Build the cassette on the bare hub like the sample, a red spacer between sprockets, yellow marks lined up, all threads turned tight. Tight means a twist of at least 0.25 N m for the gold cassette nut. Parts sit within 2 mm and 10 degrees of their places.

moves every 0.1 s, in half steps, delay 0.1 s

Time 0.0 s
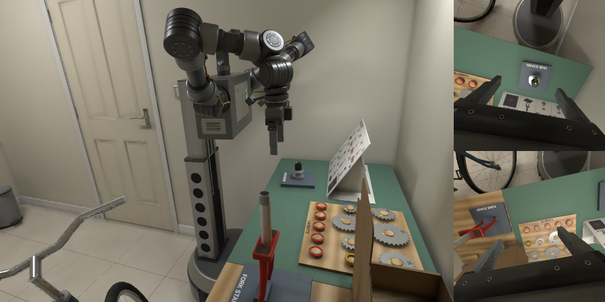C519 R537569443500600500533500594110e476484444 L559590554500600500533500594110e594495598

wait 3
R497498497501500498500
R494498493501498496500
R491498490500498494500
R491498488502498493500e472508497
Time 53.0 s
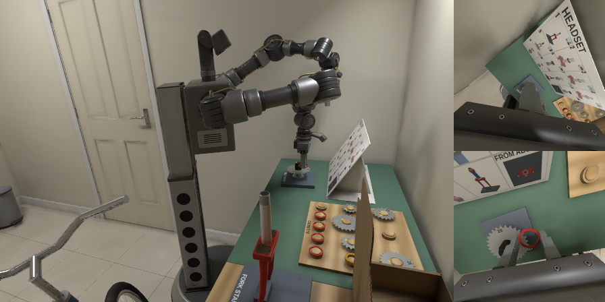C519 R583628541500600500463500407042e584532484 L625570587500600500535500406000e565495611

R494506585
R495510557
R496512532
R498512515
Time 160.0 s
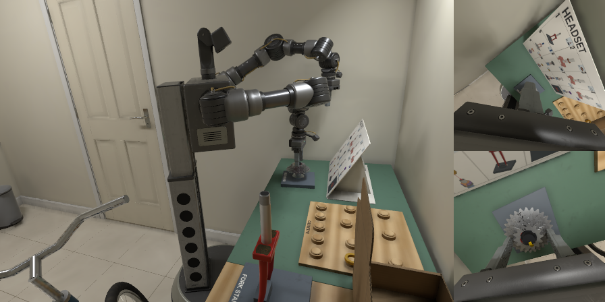C519 R582631556501600499457499410070e583536501 L625570587500600500535500406000e565494611

R518470437494480500500e503448458
R520478428494478502500e504462451
R521486424494478502500
R519488425494478502500
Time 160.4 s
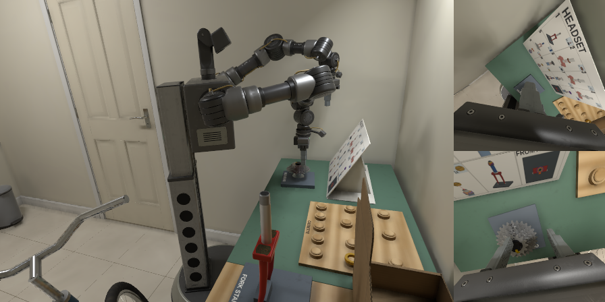C519 R586626542501600495471496404070e583528491 L625570587500600500535500406000e565494611

R519486425492476500500
R517486425492474500500
R515486426492474502500
R513486424492472502500
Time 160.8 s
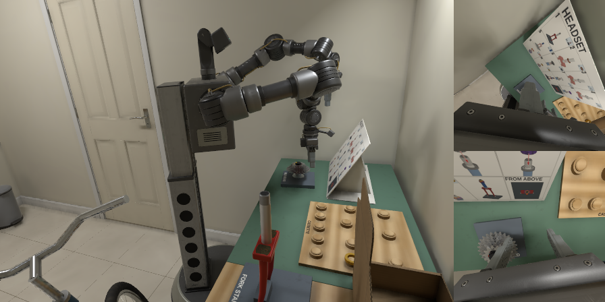C519 R590623526502600491489491401070e583524480 L625570587500600500535500406000e565494611

R515486424492472502500e492472455
R513486424490470503500
R513486424490470503500
R511488425491468505500
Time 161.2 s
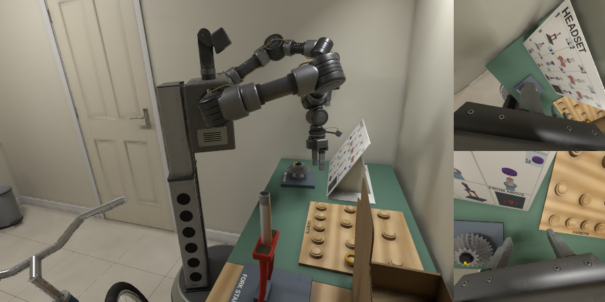C519 R593621513502599486507486401070e582519473 L625570587500600500535500406000e565494611

R512490422489468505500
R510492421489466505500
R508494421489464505500
R508496421489464507500
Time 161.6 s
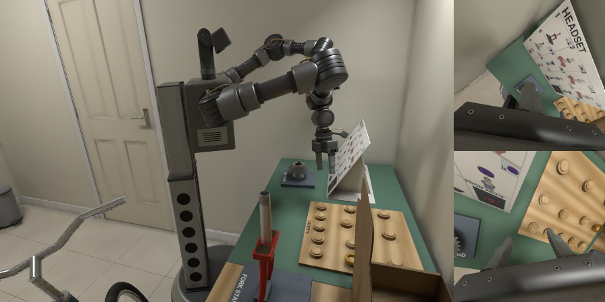C519 R595619497503598479531479407070e580516464 L625570587500600500535500406000e565494611

R506500422488464507500
R506502420488464507500
R506504420488464509500
R504504420488464509500
